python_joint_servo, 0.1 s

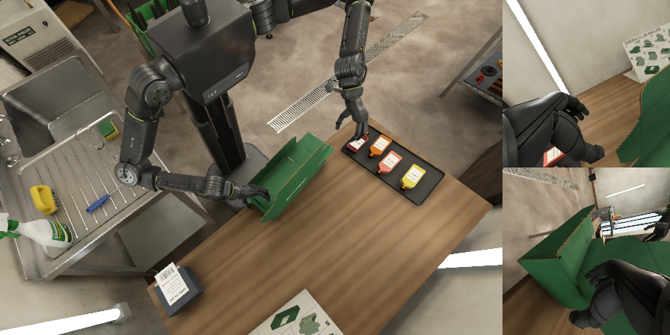R joints -2 46 -27 119 49 -42 -62, 429 -161 83, 58 -3 -82, 9 100 2, 59, tips 13 10 104, 18 83 106, 3 79 106, -11 77 103, -23 80 90. L joints 109 67 -124 124 53 -35 79, 497 191 261, 5 -37 -93, -99 7 -8, 53, tips 13 -7 104, 18 -72 105, 3 -72 105, -10 -73 102, -23 -73 92. Torso joints 860. Base. Camera 664 -282 945, -38 21 -90, 65 75 -10
right.servo_j([-0.028, 0.810, -0.478, 2.081, 0.863, -0.730, -1.087])
right.gripper.move(0.059)
right.move_thumb(0.013, 0.010, 0.104)
right.move_index(0.018, 0.083, 0.106)
right.move_middle(0.003, 0.079, 0.106)
right.move_ring(-0.011, 0.077, 0.103)
right.move_little(-0.023, 0.080, 0.090)
left.servo_j([1.907, 1.173, -2.160, 2.160, 0.920, -0.611, 1.379])
left.gripper.move(0.053)
left.move_thumb(0.013, -0.007, 0.104)
left.move_index(0.018, -0.072, 0.105)
left.move_middle(0.003, -0.072, 0.105)
left.move_ring(-0.010, -0.073, 0.102)
left.move_little(-0.023, -0.073, 0.092)
torso.move(0.860)
base.move(0.000, 0.000, 0.000)

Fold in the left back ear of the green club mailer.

right.servo_j([0.085, 0.694, -0.476, 2.116, 0.812, -1.008, -0.818])
right.gripper.move(0.078)
right.move_thumb(0.013, -0.004, 0.104)
right.move_index(0.018, 0.089, 0.104)
right.move_middle(0.004, 0.088, 0.105)
right.move_ring(-0.011, 0.088, 0.102)
right.move_little(-0.023, 0.087, 0.086)
left.servo_j([1.689, 1.208, -2.174, 1.980, 0.972, -0.288, 1.246])
left.gripper.move(0.052)
left.move_index(0.018, -0.073, 0.105)
left.move_little(-0.023, -0.075, 0.091)
